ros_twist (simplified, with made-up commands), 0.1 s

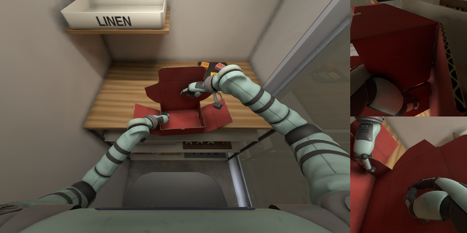R 495 -82 967, 28 2 -96, 38 92 13, 0, tips 27 66 79, 24 92 102, 5 34 53. L 465 71 852, 78 15 -61, -15 99 5, 0, tips 11 -33 104, 17 -42 105, 4 -43 105. Base. Head 0 52. Camera 114 -1 1389, 54 0 -84, 0 -100 0

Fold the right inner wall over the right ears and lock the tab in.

right_twist: {linear: {x: 0.113, y: 0.003, z: -0.003}, angular: {x: 0.02, y: -0.04, z: -0.03}}
right_gripper: {position: 0.000}
right_thumb: {thumb_x: 0.000, thumb_y: 0.000, thumb_z: 0.000}
right_index: {index_x: 0.000, index_y: 0.000, index_z: 0.000}
right_middle: {middle_x: 0.000, middle_y: 0.000, middle_z: 0.000}
left_twist: {linear: {x: 0.000, y: 0.000, z: 0.000}, angular: {x: 0.00, y: 0.00, z: 0.00}}
left_gripper: {position: 0.000}
left_thumb: {thumb_x: 0.000, thumb_y: 0.000, thumb_z: 0.000}
left_index: {index_x: 0.000, index_y: 0.000, index_z: 0.000}
left_middle: {middle_x: 0.000, middle_y: 0.000, middle_z: 0.000}
cmd_vel: {linear: {x: 0.000, y: 0.000}, angular: {z: 0.00}}
head: {pan: 0.00, tilt: 0.00}
